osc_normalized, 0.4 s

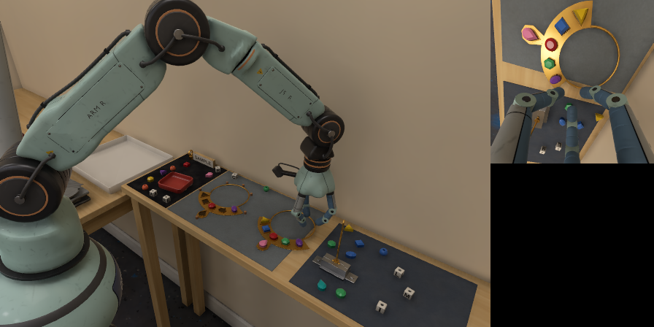R 534 -119 65, 0 0 -100, 98 20 0, 29, tips 0 -23 147, 20 11 147, -19 11 147. Camera 93 -640 608, 39 77 -50, 89 -45 0

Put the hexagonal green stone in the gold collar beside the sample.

[0.186, -0.284, -0.087, 0.008, -0.001, 0.064, 0.59, 0.000, 0.000, 0.000, 0.000, 0.000, 0.000, 0.000, 0.000, 0.000]
